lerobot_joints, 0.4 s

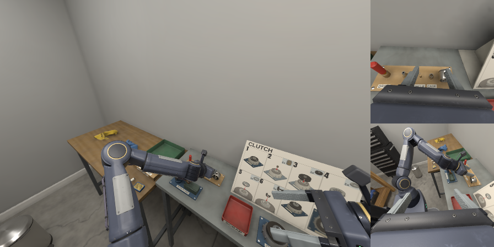R joints -45 -9 -28 107 33 73 109, 310 -58 1226, -3 84 -54, 98 -8 -17, 110. L joints 47 42 60 116 52 -38 85, 582 201 983, 81 -11 -58, -13 -99 0, 67. Torso joints 511. Base. Camera 50 48 1554, 76 46 -46, 52 -86 0
{"right_j1.pos": -44.8, "right_j2.pos": -9.3, "right_j3.pos": -27.8, "right_j4.pos": 107.4, "right_j5.pos": 33.0, "right_j6.pos": 73.4, "right_j7.pos": 109.4, "right_grip.pos": 100, "left_j1.pos": 46.6, "left_j2.pos": 42.2, "left_j3.pos": 60.5, "left_j4.pos": 116.1, "left_j5.pos": 52.0, "left_j6.pos": -37.9, "left_j7.pos": 84.8, "left_grip.pos": 61, "t1.pos": 510.5, "forward.pos": 0.0, "left.pos": 0.0, "turn_left.pos": 0.0}

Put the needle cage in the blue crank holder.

{"right_j1.pos": -44.8, "right_j2.pos": -9.3, "right_j3.pos": -27.8, "right_j4.pos": 107.4, "right_j5.pos": 33.0, "right_j6.pos": 73.4, "right_j7.pos": 109.4, "right_grip.pos": 100, "left_j1.pos": 48.3, "left_j2.pos": 44.5, "left_j3.pos": 59.4, "left_j4.pos": 114.8, "left_j5.pos": 48.8, "left_j6.pos": -32.9, "left_j7.pos": 82.1, "left_grip.pos": 18, "t1.pos": 510.5, "forward.pos": 0.0, "left.pos": 0.0, "turn_left.pos": 0.0}
